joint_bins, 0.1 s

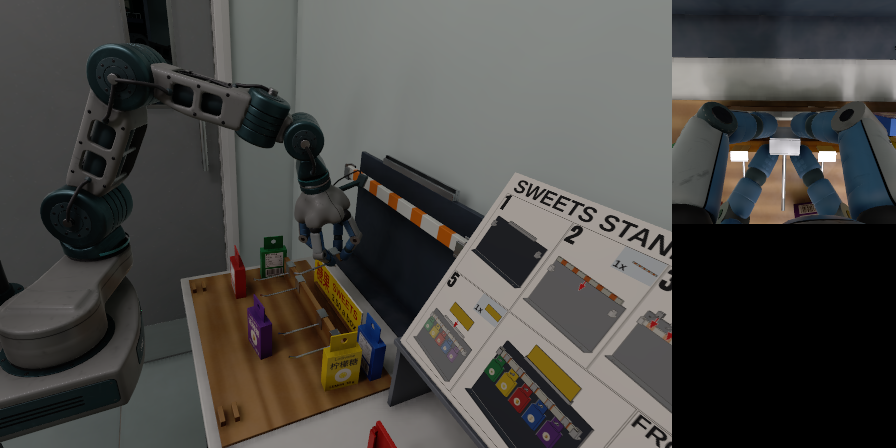R joints -68 95 18 95 -11 50 119, 555 -11 1002, 30 -1 -95, -69 -70 -21, 25, tips 0 -22 157, 22 0 156, 0 22 156, -21 0 156. Torso joints 580. Base. Camera 223 -620 1400, 43 79 -43, 89 -45 7

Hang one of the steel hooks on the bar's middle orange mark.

137 119 128 115 122 137 135 16 128 128 128 128 128 128 128 128 128 128 128 128 128 128 128 128
